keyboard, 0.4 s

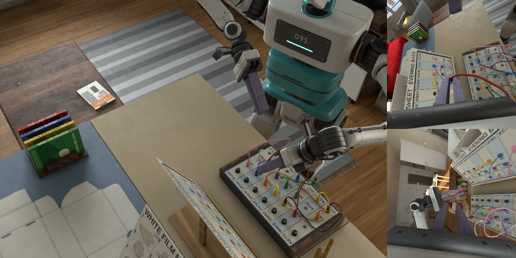R 205 920 903, 29 45 -85, -14 89 42, 26. L 210 1037 768, -54 80 25, 77 36 52, 11. Base. Camera 1325, 0 75 67, 100 0 0

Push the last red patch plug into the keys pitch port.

R> a6 r12 w15 L> d38 r4 s19 i5 q15 l3 x11
